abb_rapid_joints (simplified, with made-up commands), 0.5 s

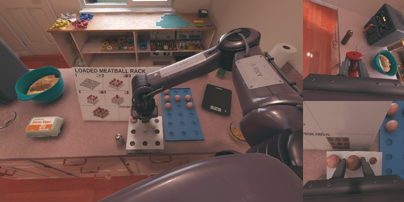R joints 91 34 -114 111 -68 -25 3, 453 -137 98, 28 -9 -96, -30 -95 0, 38. L joints 119 97 -103 121 -77 -34 -8, 481 505 346, 61 42 -67, 77 -51 38, 21. Torso joints 902. Base. Head -23 53. Camera 124 -28 691, 55 -24 -80, -40 -92 0
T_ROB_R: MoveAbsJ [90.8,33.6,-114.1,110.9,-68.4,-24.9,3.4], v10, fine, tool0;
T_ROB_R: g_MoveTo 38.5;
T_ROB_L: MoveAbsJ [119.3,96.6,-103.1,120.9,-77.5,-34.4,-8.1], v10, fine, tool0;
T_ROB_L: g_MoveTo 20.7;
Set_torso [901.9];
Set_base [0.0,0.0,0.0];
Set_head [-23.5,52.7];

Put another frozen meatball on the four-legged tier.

T_ROB_R: MoveAbsJ [89.5,32.3,-116.4,109.0,-65.6,-26.4,2.5], v40, fine, tool0;
T_ROB_R: g_MoveTo 52.5;
T_ROB_L: MoveAbsJ [118.6,96.7,-102.5,121.0,-77.3,-34.4,-8.1], v10, fine, tool0;
T_ROB_L: g_MoveTo 9.3;
